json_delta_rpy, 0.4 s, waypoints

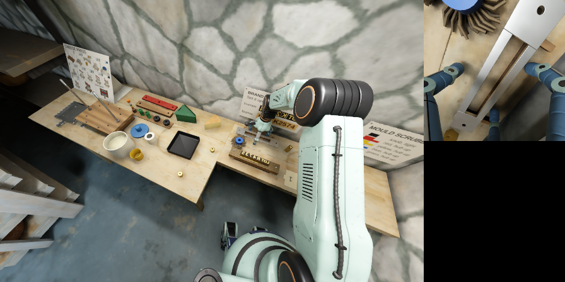R 565 30 22, 0 0 -100, 96 -27 0, 102, tips 0 -59 147, 51 29 146, -51 30 147. Base. Camera 41 221 717, 53 9 -84, 16 -99 0

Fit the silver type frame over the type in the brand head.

{"arm": {"position": {"x": 0.3, "y": 0.0, "z": -3.9}, "rotation": {"roll": 0.0, "pitch": -0.1, "yaw": 0.0}, "grip": 0.70, "thumb": {"thumb_x": 0.0, "thumb_y": 2.4, "thumb_z": 0.0}, "index": {"index_x": -2.6, "index_y": -1.1, "index_z": 0.0}, "middle": {"middle_x": 1.9, "middle_y": -1.4, "middle_z": 0.0}}, "base": {"forward": -0.1, "left": 0.0, "turn_left": 0.0}}
